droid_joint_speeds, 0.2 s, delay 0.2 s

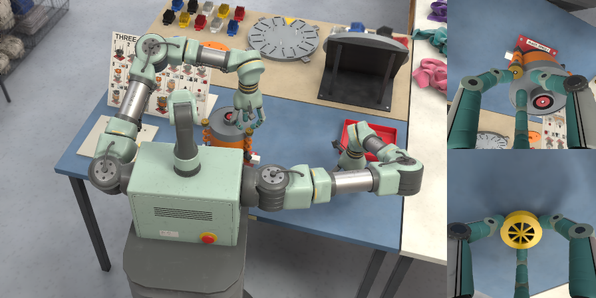R joints 90 80 -112 104 -119 81 -99, 382 -495 815, 0 0 -100, 18 -98 0, 52, tips 0 -35 145, 29 18 145, -29 18 145. L joints 118 -6 -97 91 -91 97 -165, 378 -132 1068, 0 0 -100, -67 75 0, 28, tips 0 23 145, 19 -11 145, -19 -11 145. Torso joints 342. Base. Camera -789 -188 2211, 67 8 -74, 11 -99 0

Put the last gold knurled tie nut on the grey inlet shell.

[0.00, 0.01, 0.00, 0.00, 0.00, 0.00, -0.01, 0.73, 0.000, 0.000, 0.000, 0.000, 0.000, 0.000, 0.000, 0.000, 0.000, -0.06, 0.37, 0.01, 0.29, -0.12, 0.06, 1.57, 0.70, 0.000, 0.008, 0.003, 0.005, -0.001, 0.001, -0.005, -0.001, 0.001, 0.000, 0.000, 0.000, 0.00]
